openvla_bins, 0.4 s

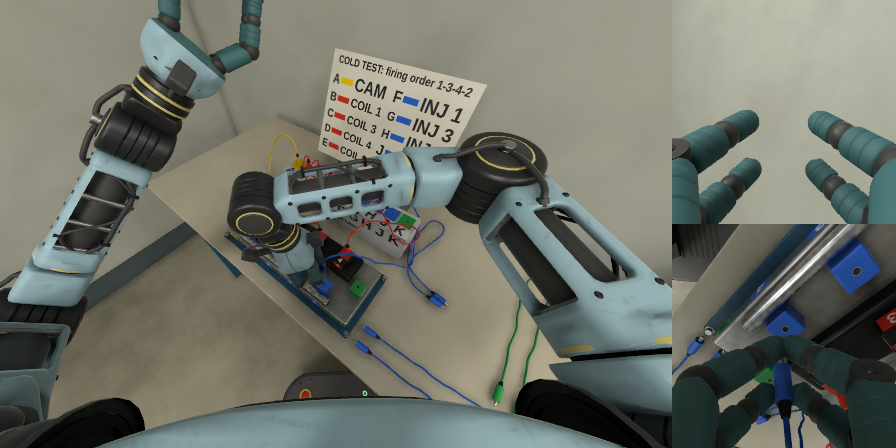R -48 98 473, 27 56 78, -13 -78 61, 0, tips 18 -5 130, 19 6 130, -19 12 131, -19 -13 131. L -119 -274 256, 65 -73 -19, 60 34 73, 30, tips 19 23 131, 19 -24 131, -19 -24 131, -19 23 131. Base. Head -2 52. Camera 1397, 0 -61 -79

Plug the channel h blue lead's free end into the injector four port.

129 128 128 128 128 128 0 128 128 128 128 128 128 128 128 128 128 128 128 128 128 128 128 128 128 70 128 128 128 128 128 128 128 128 128 128 128 128 128 128 128 128 128
